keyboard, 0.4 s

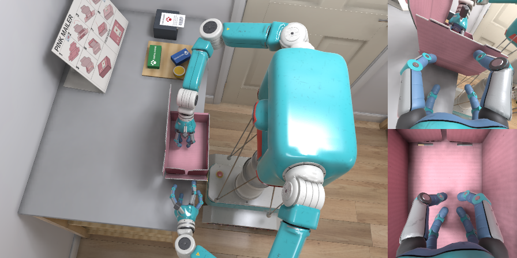R 21 1244 506, -3 88 -47, -68 33 65, 29, tips 0 -22 123, 22 0 123, 0 20 123, -20 0 123. L 32 1190 291, 1 28 96, 40 -88 25, 90, tips 0 57 122, 46 0 124, 0 -46 123, -46 0 124. Base. Camera 2115, 4 91 41, 100 -5 0

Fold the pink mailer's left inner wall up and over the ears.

R> z21 middle 0 1 -1 ring -2 0 0 L> a1 r16 w49 k7 e7 j14 z20 thumb 0 1 1 index 2 0 0 middle 0 -2 0 ring -3 0 0
